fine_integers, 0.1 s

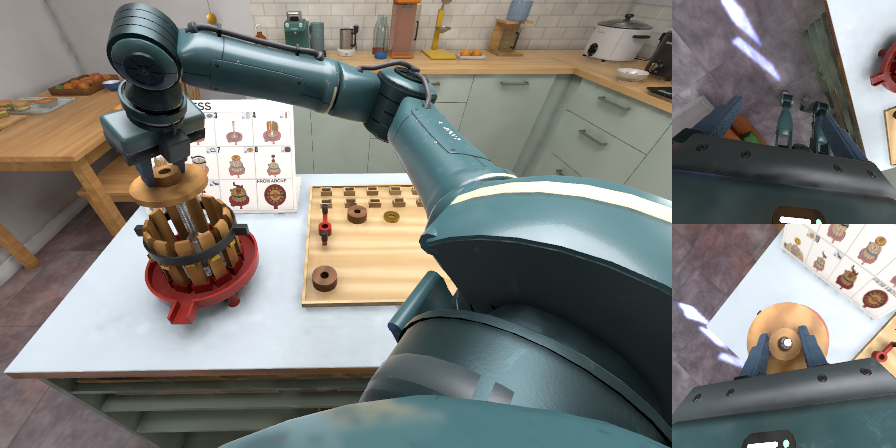R 555 -192 273, 50 3 -87, 6 -100 0, 40. L 413 225 341, 0 0 -100, 0 -100 0, 110. Base. Head -50 41. Camera 84 -64 511, 49 -58 -66, -76 -65 0
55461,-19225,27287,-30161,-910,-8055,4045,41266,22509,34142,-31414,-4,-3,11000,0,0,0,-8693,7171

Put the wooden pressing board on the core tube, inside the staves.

55391,-19271,27183,-30239,-936,-7966,3064,41280,22538,34149,-31415,-5,-4,11000,-9,-7,0,-8674,7168
